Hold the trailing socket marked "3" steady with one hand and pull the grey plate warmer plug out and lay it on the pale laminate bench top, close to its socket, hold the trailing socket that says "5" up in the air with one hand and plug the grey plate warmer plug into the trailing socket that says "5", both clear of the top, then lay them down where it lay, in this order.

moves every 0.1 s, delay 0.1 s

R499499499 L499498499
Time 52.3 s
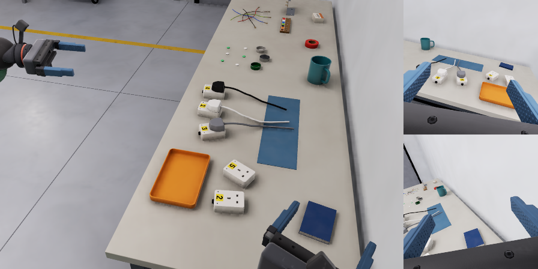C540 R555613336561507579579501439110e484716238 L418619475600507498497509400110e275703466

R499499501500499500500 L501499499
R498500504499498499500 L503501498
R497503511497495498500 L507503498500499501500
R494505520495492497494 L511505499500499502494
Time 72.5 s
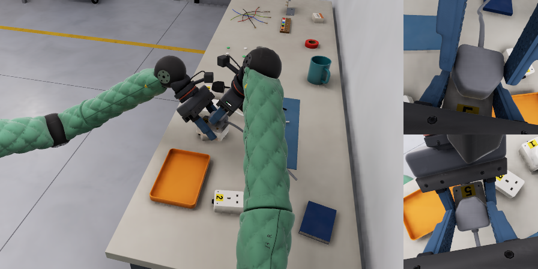C540 R515647448457586528550497586046e522643315 L517660446563568464450500413054e377689483

R498505499
R498505499
hold
hold
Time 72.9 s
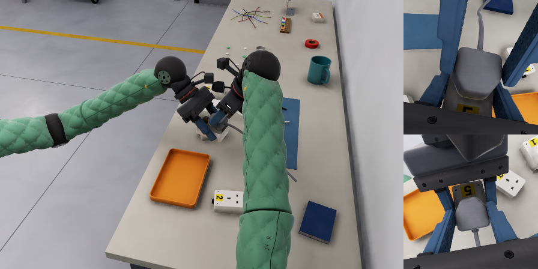C540 R515648448458586528550497586046e522643315 L517661446563569464450500413054e377690483

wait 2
R498505500
R498511500
R498514500499501501500
R498514501495501503500
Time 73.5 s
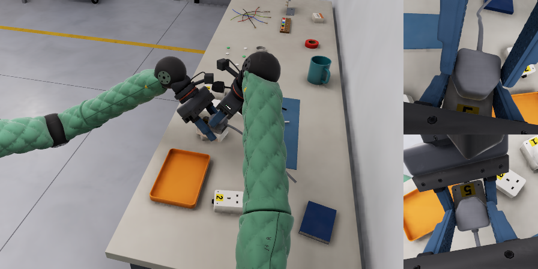C540 R515649448457586528550497587046e522644314 L517661447563569464450500413054e377690483

R497511500498500501500
R496509499507500496500
hold
R498508500496500502500
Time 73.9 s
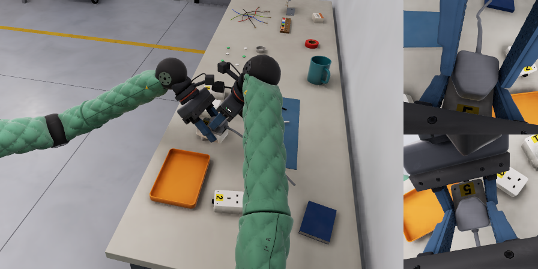C540 R515651448458586529550496586046e522646313 L517662447562569464450500413054e377690483

R497510502 L499489498
R496511501503500498500
L500489498
R498509499497500502500
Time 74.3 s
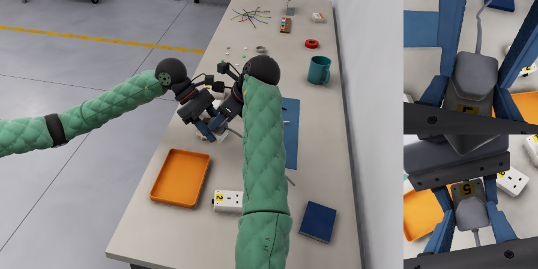C540 R515652448458586528550496586046e522645313 L517662447562570464450500413054e377690483

L500488498
R496510501503501498500
R496510499
R498509500496500502500
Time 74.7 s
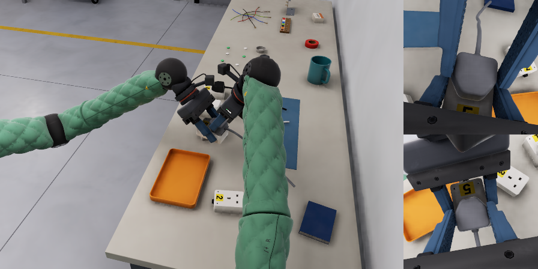C540 R515652448458586529551496586046e522646313 L517662447562570464450500413054e377690483

R498509502493500504500 L499488498
R497510502499500501500
R497511499503500499500 L500488497
hold
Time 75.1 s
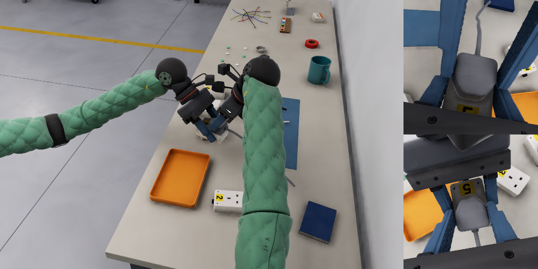C540 R515653448456586526550499586046e522645314 L517663447562570464450499413054e377690483

R496509500501500499500 L499486498499500498500
R496510501 L499487498
hold
L500487498
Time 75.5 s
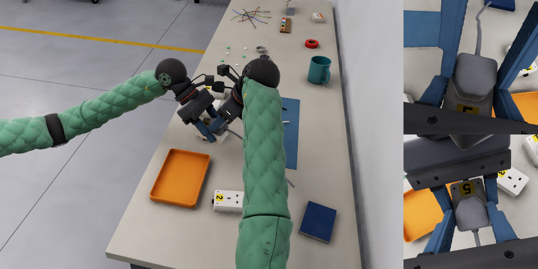C540 R515653448457586528550497586046e522646314 L517662446562570465450500413054e377690483

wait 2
R498504499 L499492498499500499500
R499499498501500499522 L499497499500500500500
R499498498 L499498499
hold
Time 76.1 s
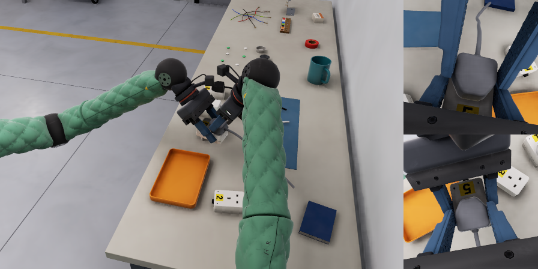C540 R515653448457586528550497586046e522646313 L517662446562570465450501413054e377690483

L499499499
L500499499
R502495498 L503500495499501499500
R504491496 L507501490498502498500
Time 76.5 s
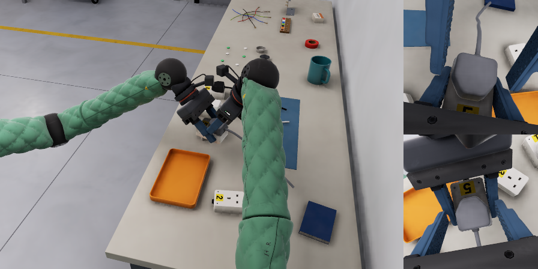C540 R515653448458586528550496586068e522646313 L517663447562570465450500413054e377690483

R506484494 L514504483497504495500
R508477493 L521507477496506493500
R510469492 L527510470494507491500e520522474
R510466491 L529512468494508490500e522523470
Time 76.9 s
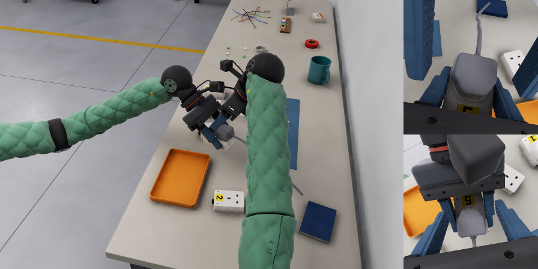C540 R517647446458586528550496586068e523642313 L523665440564564458445500416054e381693479

R509465492 L527516469495508492500
R507469494 L522518476498506496500
R504477496 L514522484502504501500
R502484497 L507526490505503504500
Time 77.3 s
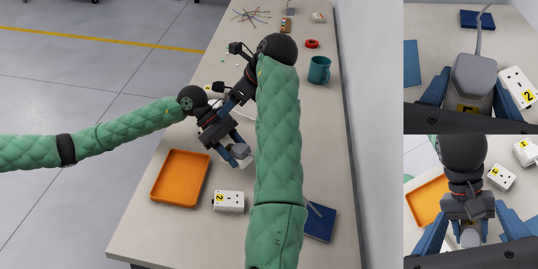C540 R522634443458586528550496586068e524635313 L534672429565554447436500423054e388701469

R500493498 L502525496506501506500
L500523499506500506500
L499516499504500505500
L498511499502500503500
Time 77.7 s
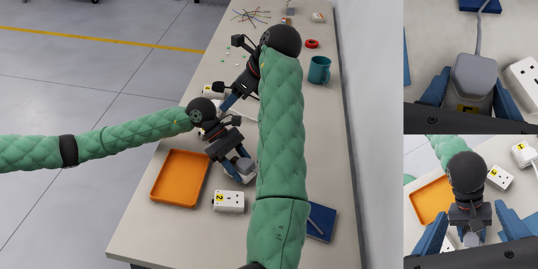C540 R522630443458586528550496586068e524633313 L537683426559563450434501424054e390700468

R500498498 L499505499501500501500
L499502500
hold
L500500499
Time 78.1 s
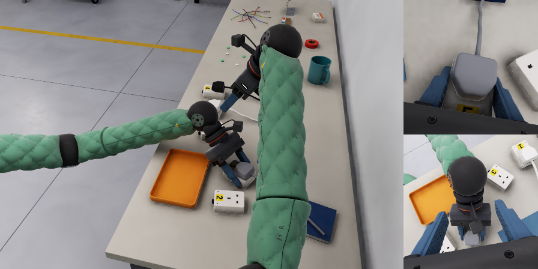C540 R522630443458586528550496586068e524633313 L536687426557566451434501425054e390700469

hold
hold
hold
L499498499500500500500
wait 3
L500498499500500500518
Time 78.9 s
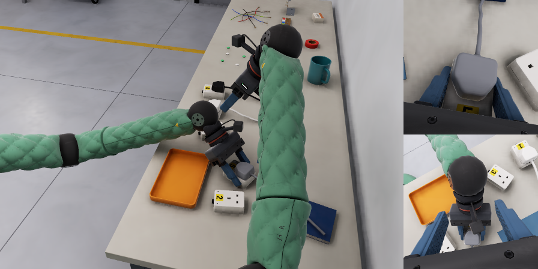C540 R522630443458586528550496586068e524633313 L536687427557566451434500425054e390699469

hold
hold
L499498499
hold
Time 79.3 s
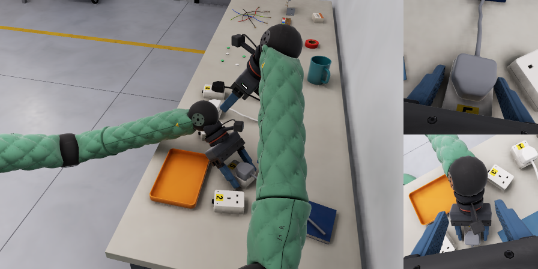C540 R522630443458586528550496586068e524633313 L537687426557566451434500425072e390699469

L498498500500500499500
L496495502
L492488506
L489479508
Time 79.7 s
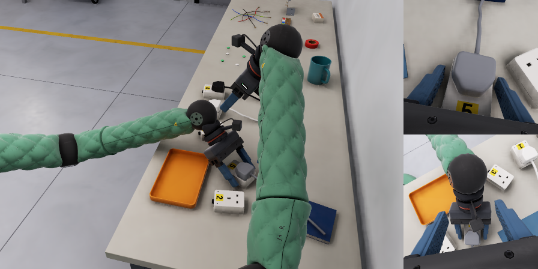C540 R522630443458586528550496586068e524633313 L535686427557566451434501425072e389700469

L487470509
L487462509
L490458508
L492460506e509485506
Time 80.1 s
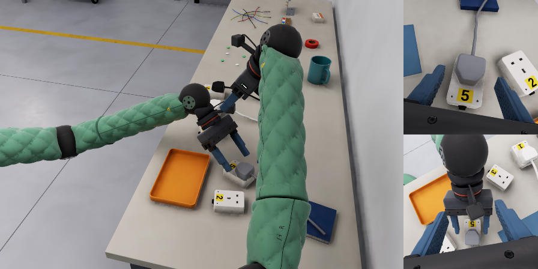C540 R522630443458586528550496586068e524633313 L530673432558565451434501424072e388695474

L494469504e509490502
L496480502
L498489500
hold
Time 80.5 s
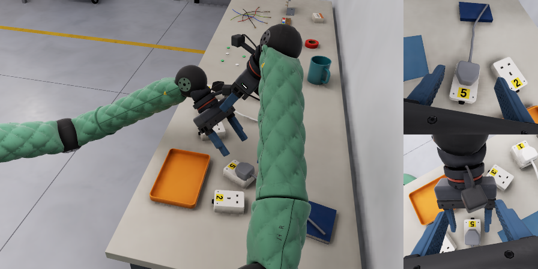C540 R522630443458586528550496586068e524633313 L528662434557565451434501424072e389690477

hold
hold
L499498499
hold
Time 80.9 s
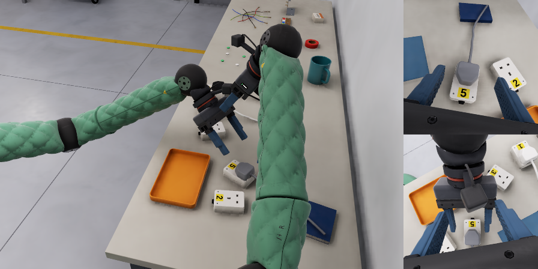C540 R522630443458586528550496586068e524633313 L528661434557565451434501425072e390689477

hold
hold
hold
hold
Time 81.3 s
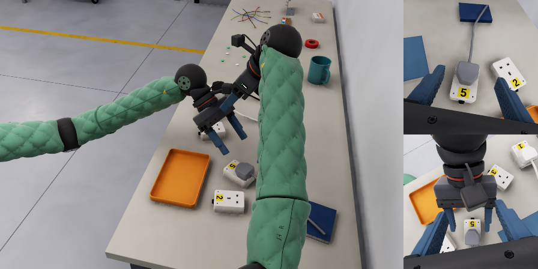C540 R522630443458586528550496586068e524633313 L528661434557565451434501425072e389689477

done
